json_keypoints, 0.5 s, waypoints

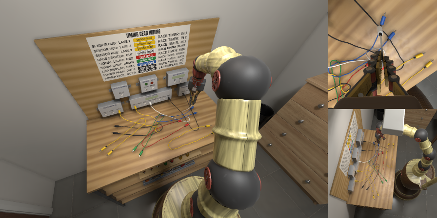R 554 -248 160, 1 0 -100, -66 -76 0, 3. Base. Head -22 48. Camera 49 160 777, 62 -25 -74, -37 -93 0
{"arm": {"points": [553.1, -247.4, 279.7, 561.3, -238.9, 159.8, 546.2, -256.3, 159.7]}, "base": [0.0, 0.0, 0.000], "head": [-0.378, 0.835]}

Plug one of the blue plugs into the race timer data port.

{"arm": {"points": [514.4, -306.2, 266.9, 524.7, -305.2, 147.0, 504.8, -307.6, 146.9]}, "base": [-0.2, 0.0, 0.000], "head": [-0.376, 0.835]}
